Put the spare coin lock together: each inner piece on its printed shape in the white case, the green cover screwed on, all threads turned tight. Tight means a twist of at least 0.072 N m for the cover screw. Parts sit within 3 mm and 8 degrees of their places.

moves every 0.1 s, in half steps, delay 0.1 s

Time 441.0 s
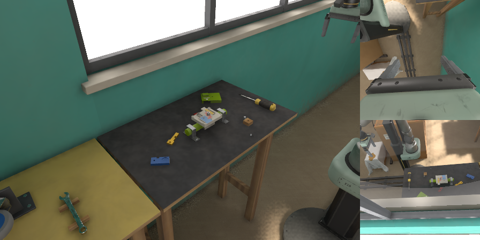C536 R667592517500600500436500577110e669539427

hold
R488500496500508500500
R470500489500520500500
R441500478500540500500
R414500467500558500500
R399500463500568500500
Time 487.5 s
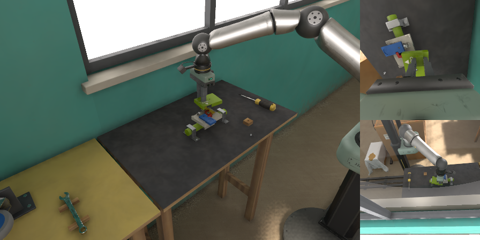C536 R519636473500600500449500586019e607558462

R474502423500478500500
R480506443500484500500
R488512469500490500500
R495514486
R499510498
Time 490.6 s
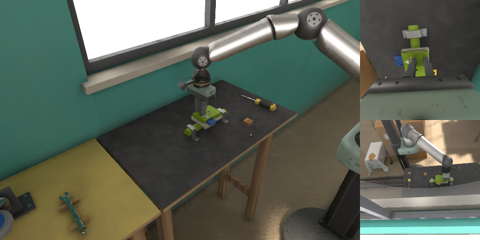C536 R518644461500600500436500577029e604558459

hold
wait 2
R500490500500502500500
R502474499500506500500
R509470496500524500500
R524478493500556500500
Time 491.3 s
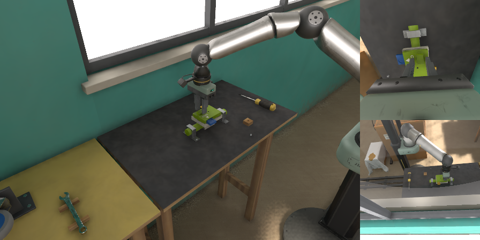C536 R518640461500600500439500579029e605557458

R535490491500582500500
R540496487500594500500e527458479
R540500487500596500500e526460477
R541500489500598500500e525460473
R541498486500598500500e522460468
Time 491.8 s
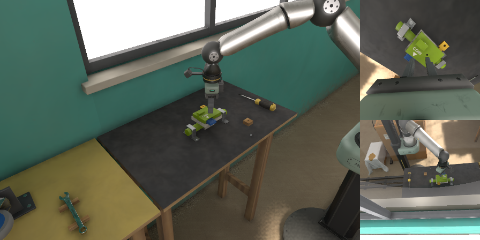C536 R528638458500600500515500599029e611546453

R541500486500598500500e521462466
R541500489500598500500e521466466
R540500487500598500500e519468465
R540500487499598498500
R541500489499598498500
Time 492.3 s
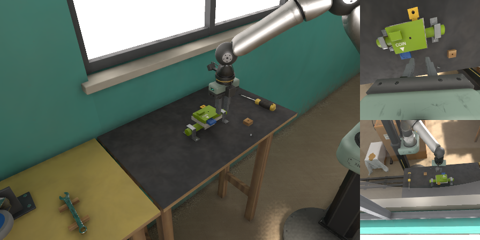C536 R539638454500600500588500547029e617536444

R541500489500598500500
R541498486500600500500
R541500486500598500500e522478468
R541500489500598500500e522480473
R541500489500598500500e521480471
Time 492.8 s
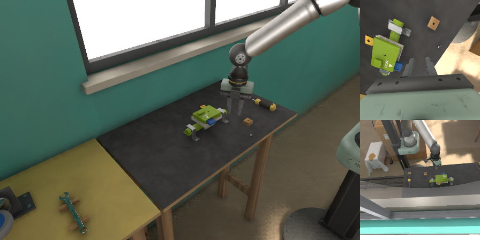C536 R550638451500600500590500457029e622529434

R540500487500598500500e520480469
R540500487502598499500e520482469
R541500489502598499500
R538508488500592500500
R534520489500580500500
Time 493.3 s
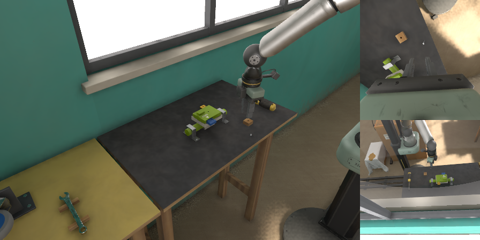C536 R561638448500600500519500402029e628524425

R522542492499556498500
R509570496499526498500e459520497
R503572501500506500500e450526491
R502552499e461520486
R500528500e478512489
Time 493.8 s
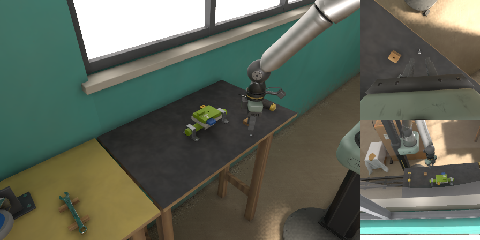C536 R566652446500600500485500401029e622526422

hold
hold
hold
hold
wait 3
R500520500
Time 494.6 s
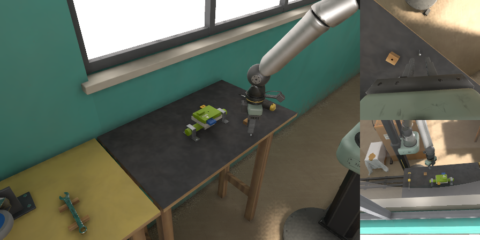C536 R565655446500600500486500401029e619528421

R501538502e471518493
R501538502
R500528500
R500516500
R500506500
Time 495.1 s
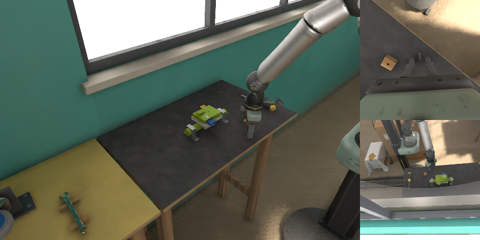C536 R565662447500600500485500401029e614531420

hold
R500500500500500500471
hold
hold
hold
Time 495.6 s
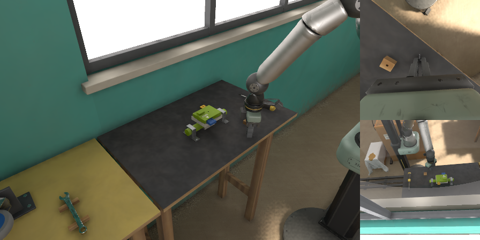C536 R565663447500600500485500401008e613532420

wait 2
R498482501501500502500
R492462503501496509500
R472438512502484530500
R451424521502476549500
R447432522500476553500
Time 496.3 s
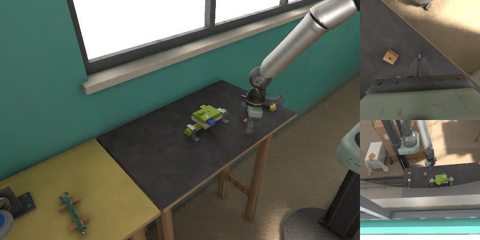C536 R562655448490599501491500400008e620527421

R452450518498478547500e555484552
R456462518497480541500e543494555
R457468515497480538500e537502572
R458478517496480537500e531514588
R460486516493482536500e524524595
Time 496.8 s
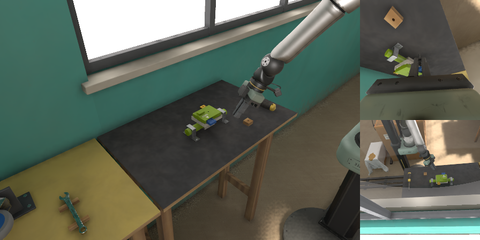C536 R550641453450586494512500401008e635523436

R460488516492482537500e520532593
R457486515490482538500e513538586
R440484522485474552500e498562603
R421482530478466566500e485598629
R426486534475468566500
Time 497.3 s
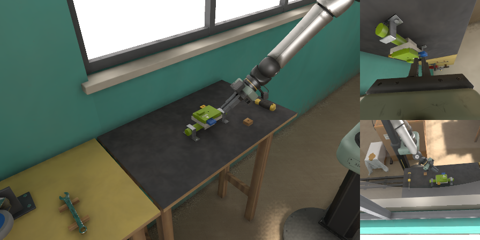C536 R537637457425561475531499405008e639533461

R447492525477474552500
R469502512485482532500
R486512505493492515500
R497510499
hold
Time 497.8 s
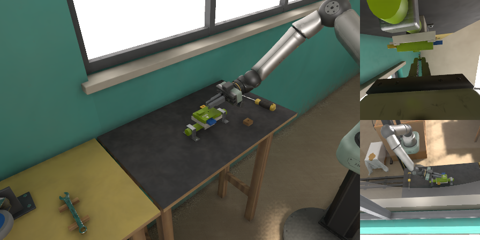C536 R525636463415522452549500413008e634556482

R500502500500500500500
hold
hold
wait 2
R500506500502500499500
R501512502502498496500
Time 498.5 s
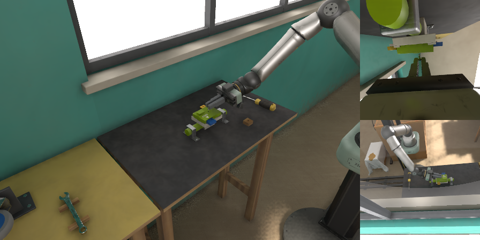C536 R524637463415522452549500413008e634557483

R501514502
R500512500
R500508500
R500508500
hold
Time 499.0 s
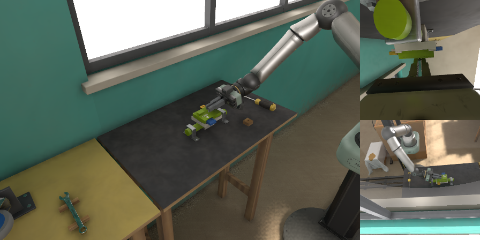C536 R525640463416524451550500413008e633558483

hold
hold
R500504500
R500506500500500500510
R500506500500500500507
hold
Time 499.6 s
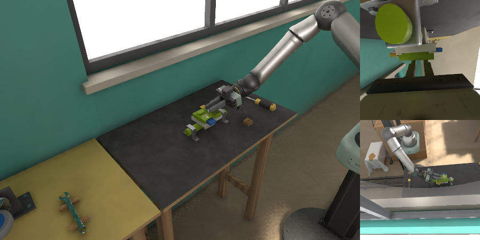C536 R525641463416523451550500413017e633559484

hold
R500498500
R499486498502498499500
R501472497502490496500
R504470492505466494500
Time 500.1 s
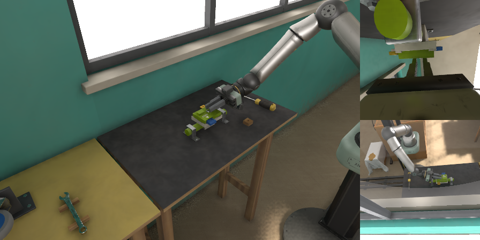C536 R525639463417524450552500414015e633558483

R509480489511440488500
R511490488518426483500
R515494490522424483500
R517500493530424484500
R518504498540424487500
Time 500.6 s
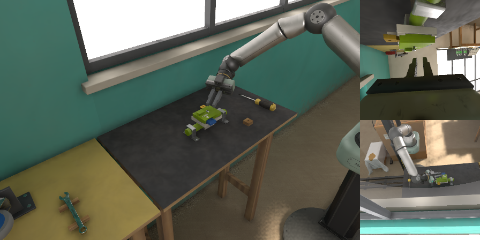C536 R528634461462542418591501458015e620559476

R514508500549424490500
R511510505555424496500
R508510509557424505500
R507510510553422514500
R502508511549420522500
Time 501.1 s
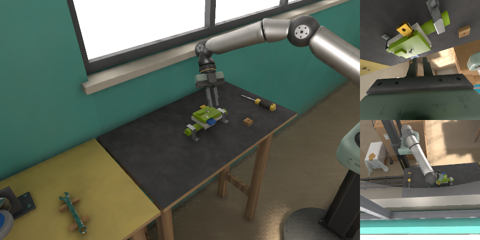C536 R531637462516580442596501528015e601565462

R499506513545418527500
R496504512538416530500
R494504509530416533500e528442471
R490504507522414536500
R489500505515412536500
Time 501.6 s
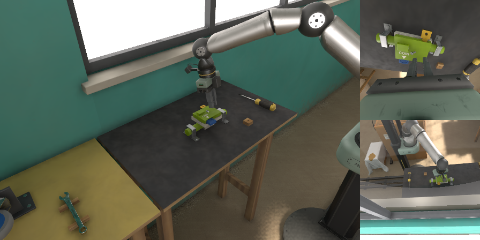C536 R530638465516598491548501588015e602552448

R488500501508412533500
R489500498502412530500
R491498497495410525500
R492498496494408519500e532504551
R494500495493408515500
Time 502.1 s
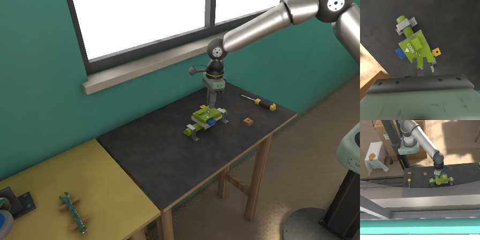C536 R527638465491600496465500594015e613543451

R497500492492406510500
R498500494495406506500
R499502496498406501500
R501502497503406498500
R499500498509406499500
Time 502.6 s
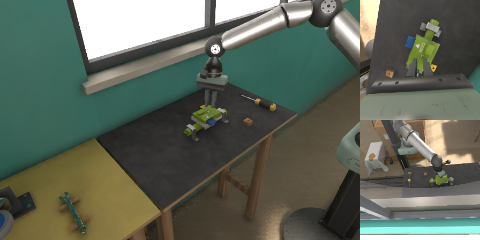C536 R527638463495599484405500532015e615550464

R498500501514406500500e485520503
R499500503518408502500
R498502504516418506500
R497504502512430506500
R498510501508456504500
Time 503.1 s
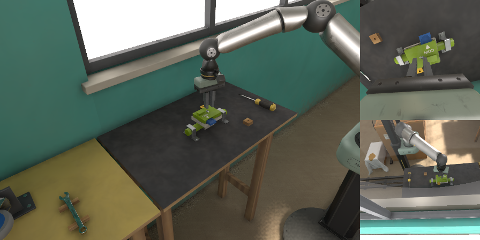C536 R526638464501600497413499451015e612554465

R497516499504480502500
hold
R500504500
hold
hold
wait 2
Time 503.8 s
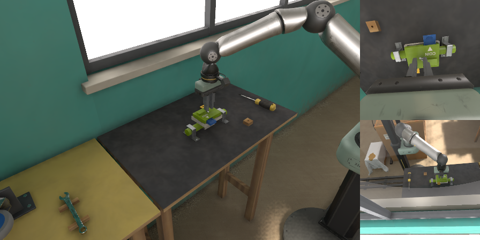C536 R526640464500600500421500439015e612555465

hold
R500506500
R500514500e498510508
R500514500
R500512500500500500497
R501512502
R502512503501500497488
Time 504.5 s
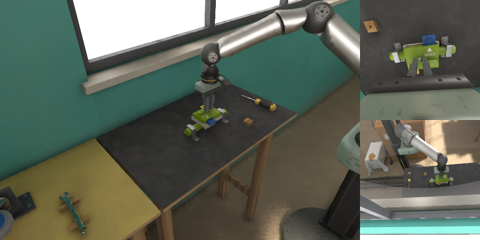C536 R525642463499600500421499439012e612556466

R501510502
hold
R500508500500504500500
R500508500500522500500
R500508500500546500500
